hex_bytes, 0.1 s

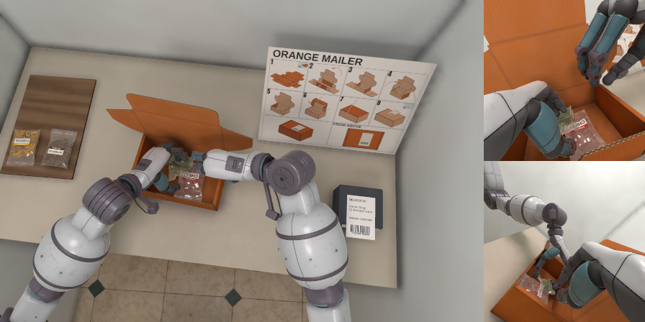R -83 871 263, -36 90 27, -90 -40 15, 17, tips 21 39 154, 30 76 155, 6 76 155. L -183 963 279, 37 93 6, -17 13 -98, 62, tips 22 -17 153, 29 -100 155, 6 -99 154. Base. Camera 1895, 0 95 31, 100 0 0

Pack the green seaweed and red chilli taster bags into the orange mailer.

84F8319117F78328CEEE38008138008007DF8008007EC8008008008008008008007A28008008008018117F37F17F8803800800800
